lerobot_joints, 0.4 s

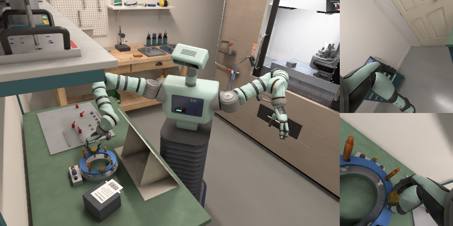R joints 102 90 -109 118 94 -100 156, 453 -426 79, -1 0 -100, 31 -95 0, 27, tips 12 20 105, 20 59 105, 5 60 106. L joints 77 140 -51 128 126 -80 67, 330 449 304, 0 0 -100, -91 -42 0, 81, tips 13 10 103, 18 -89 104, 3 -90 105. Torso joints 228. Base. Camera 1303 158 882, -85 -18 -50, -24 97 5
{"right_j1.pos": 101.7, "right_j2.pos": 89.8, "right_j3.pos": -108.8, "right_j4.pos": 117.7, "right_j5.pos": 94.4, "right_j6.pos": -100.1, "right_j7.pos": 156.1, "right_grip.pos": 33, "right_thumb_x.pos": 11.9, "right_thumb_y.pos": 20.2, "right_thumb_z.pos": 104.5, "right_index_x.pos": 20.2, "right_index_y.pos": 59.2, "right_index_z.pos": 105.4, "right_middle_x.pos": 4.8, "right_middle_y.pos": 59.5, "right_middle_z.pos": 105.9, "left_j1.pos": 77.0, "left_j2.pos": 140.3, "left_j3.pos": -50.7, "left_j4.pos": 128.5, "left_j5.pos": 126.5, "left_j6.pos": -79.6, "left_j7.pos": 67.2, "left_grip.pos": 100, "left_thumb_x.pos": 12.7, "left_thumb_y.pos": 10.3, "left_thumb_z.pos": 103.3, "left_index_x.pos": 17.8, "left_index_y.pos": -89.0, "left_index_z.pos": 104.3, "left_middle_x.pos": 3.4, "left_middle_y.pos": -89.5, "left_middle_z.pos": 105.2, "t1.pos": 227.8, "forward.pos": 0.0, "left.pos": 0.0, "turn_left.pos": 0.0}

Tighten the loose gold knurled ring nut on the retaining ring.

{"right_j1.pos": 93.5, "right_j2.pos": 104.9, "right_j3.pos": -103.4, "right_j4.pos": 123.6, "right_j5.pos": 69.7, "right_j6.pos": -60.7, "right_j7.pos": 97.5, "right_grip.pos": 45, "right_thumb_x.pos": 11.9, "right_thumb_y.pos": 15.2, "right_thumb_z.pos": 104.5, "right_index_x.pos": 20.2, "right_index_y.pos": 64.2, "right_index_z.pos": 105.4, "right_middle_x.pos": 4.8, "right_middle_y.pos": 64.4, "right_middle_z.pos": 105.0, "left_j1.pos": 76.9, "left_j2.pos": 140.2, "left_j3.pos": -50.6, "left_j4.pos": 128.4, "left_j5.pos": 126.4, "left_j6.pos": -79.6, "left_j7.pos": 67.2, "left_grip.pos": 100, "left_thumb_x.pos": 12.7, "left_thumb_y.pos": 10.3, "left_thumb_z.pos": 103.3, "left_index_x.pos": 17.8, "left_index_y.pos": -89.0, "left_index_z.pos": 104.3, "left_middle_x.pos": 3.4, "left_middle_y.pos": -89.5, "left_middle_z.pos": 105.2, "t1.pos": 227.8, "forward.pos": 0.0, "left.pos": 0.0, "turn_left.pos": 0.0}
